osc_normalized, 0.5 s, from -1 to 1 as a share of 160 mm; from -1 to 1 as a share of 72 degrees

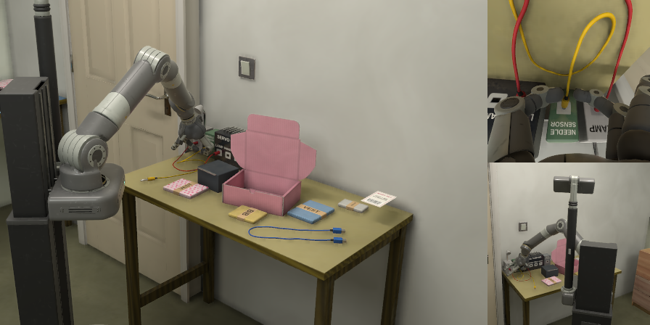R 421 673 42, 26 36 -90, -77 64 3, 15, tips 0 -21 158, 30 122 160, 0 18 161, -30 124 157. Camera 407 -1860 987, 7 93 -37, 100 -7 2

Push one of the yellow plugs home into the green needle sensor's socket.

[0.028, 0.017, -0.005, 0.000, 0.000, 0.000, 0.99, 0.000, 0.023, 0.001, 0.000, 0.000, 0.000, 0.000, -0.038, -0.002, 0.000, 0.000, 0.000]
